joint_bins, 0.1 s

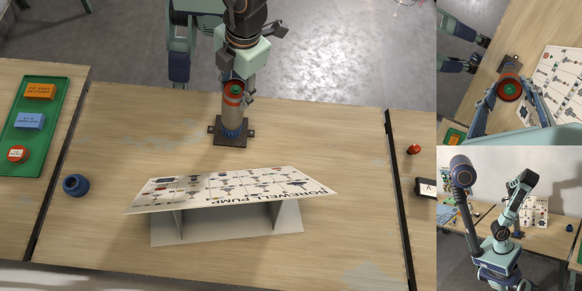R joints 45 38 76 121 -45 59 -80, 411 100 213, -1 -1 -100, 70 71 -1, 59. Torso joints 366. Base. Camera 799 93 784, -40 -3 -92, -10 99 1

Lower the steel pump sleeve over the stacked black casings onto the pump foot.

129 137 132 128 119 133 93 99 128 128 128 128
